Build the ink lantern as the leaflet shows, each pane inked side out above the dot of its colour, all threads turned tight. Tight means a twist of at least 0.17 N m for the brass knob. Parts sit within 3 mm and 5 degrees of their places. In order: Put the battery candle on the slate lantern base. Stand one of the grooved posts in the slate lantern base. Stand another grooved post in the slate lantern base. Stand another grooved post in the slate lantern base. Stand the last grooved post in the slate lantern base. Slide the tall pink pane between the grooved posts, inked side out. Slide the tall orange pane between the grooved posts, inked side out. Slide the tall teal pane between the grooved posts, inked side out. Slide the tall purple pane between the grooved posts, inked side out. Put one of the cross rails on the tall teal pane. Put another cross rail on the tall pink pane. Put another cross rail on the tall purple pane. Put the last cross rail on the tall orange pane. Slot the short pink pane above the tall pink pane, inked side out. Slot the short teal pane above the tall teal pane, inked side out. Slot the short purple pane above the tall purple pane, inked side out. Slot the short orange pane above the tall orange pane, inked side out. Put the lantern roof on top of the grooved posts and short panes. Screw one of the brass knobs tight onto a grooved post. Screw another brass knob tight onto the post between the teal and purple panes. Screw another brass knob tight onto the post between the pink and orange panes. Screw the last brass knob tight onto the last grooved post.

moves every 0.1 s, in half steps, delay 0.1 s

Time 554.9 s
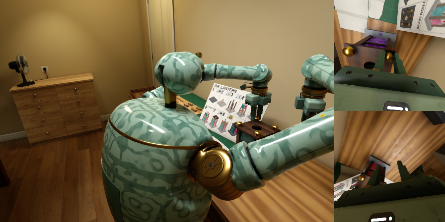C522 R617593412501600500466501406044e595545343 L601611477501600499592500540024e530556493

L500498500500508500500
L500498500500550500500
L500498500498596499490
L502498501498618499500
L501498498497622501500
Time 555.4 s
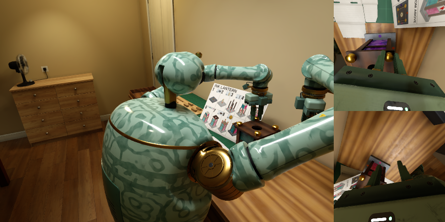C522 R617593412501600500466501406044e595545343 L602611477501600499600499494024e531560494

L501498498497622501500
L499498497497620501500
L499498497497620501500
L499498497498622499500
L499498497498622499500
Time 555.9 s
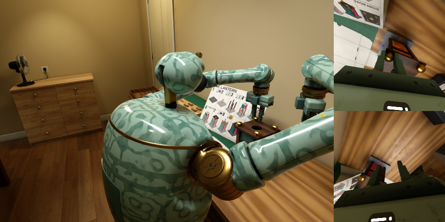C522 R617593412501600500466501406044e595545343 L602611476499600499538500408024e534569494

L497498497497622501500
L497498497497620501500
L497498497497622501500
L497498497497622501500
L496498498497616501500
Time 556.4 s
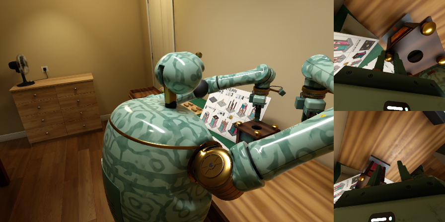C522 R617593412501600501466501406044e595545343 L602611476499600501425500434024e535576494

L498498499500586500500
L497498501500558500500
L497498501500544500500
L497498501500540500500
L497498501499540502500e500498500
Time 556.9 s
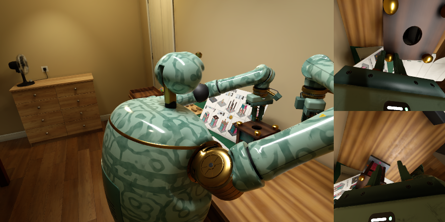C522 R617593412501600501466501406044e595545343 L602611475500600501402500482024e536580494

L497498501499544502500
L497498501499572502500e499496502
L497498501499602502500e497496503
L497498503499618502500e496498505
L497498503499614502500
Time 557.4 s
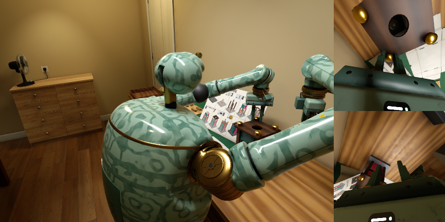C522 R617593412501600501466501406044e595545343 L601611476501600501418500558024e535580495

L498498504500588500500e498502504
L500500500500500500500e500500500
hold
hold
hold
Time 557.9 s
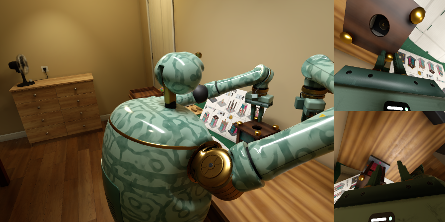C522 R617593412501600500466501406044e595545343 L601611476501600501432500574024e535581495

hold
L497500501500502500500
L499498502500526500500e499496502
L498498504499554502500e497494501
L498498504500570500500
L498498504500572500500e499500502
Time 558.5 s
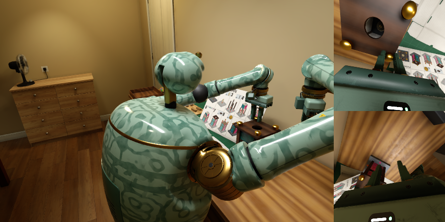C522 R617593412501600501466501406044e595545343 L601611476501600500465500594024e535581495

L499498502500574500500e498496504
L499498502500568500500e498492504
L497498501500544500500
L497498501500518500500
hold
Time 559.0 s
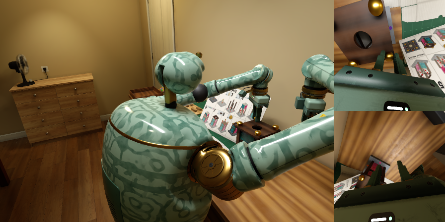C522 R617593412501600501466501406044e595545343 L601611476501600500502500600024e535580496

hold
L497498501500502500520
hold
hold
hold
L499496497
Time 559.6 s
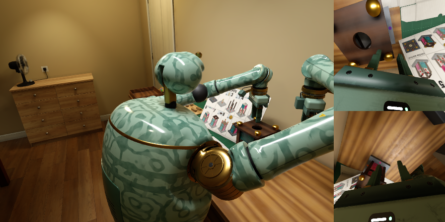C522 R617593412501600500466501406044e595545343 L601611477501600500503500600044e535580496

L498474499
L492448503
L477436516
L461438529e467444536
L441448544e449444556
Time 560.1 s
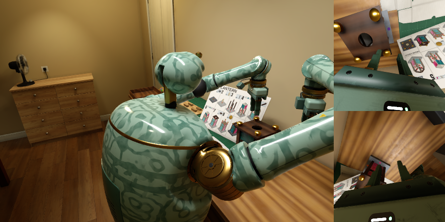C522 R617593412501600501466501406044e595545343 L595598481502600500503500600044e531571499

L427454555e433448567
L422460557e430456563
L429466552e433462553
L446476537e448470534
L465486524
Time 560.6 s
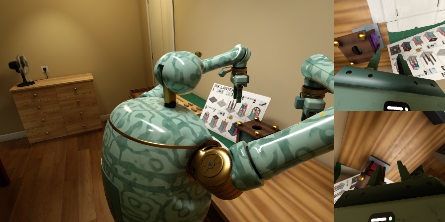C522 R617593412501600500466501406044e595546343 L579589493502600500504500600044e514560514

L482490512501500503500
hold
hold
hold
hold
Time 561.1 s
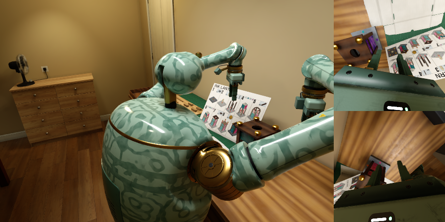C522 R617593412501600500466501406044e595545343 L577589494501600501503499600044e512559515

hold
hold
hold
hold
hold
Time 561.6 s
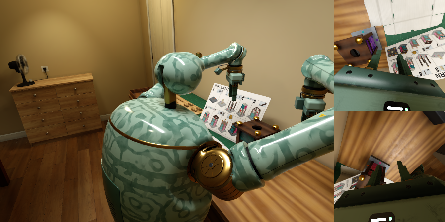C522 R617593412501600500466501406044e595545343 L577589494501600501503499600044e512559515

hold
hold
hold
hold
hold
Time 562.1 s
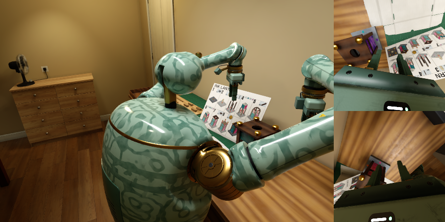C522 R617593412501600500466501406044e595545343 L577589494501600501503499600044e512559515

done
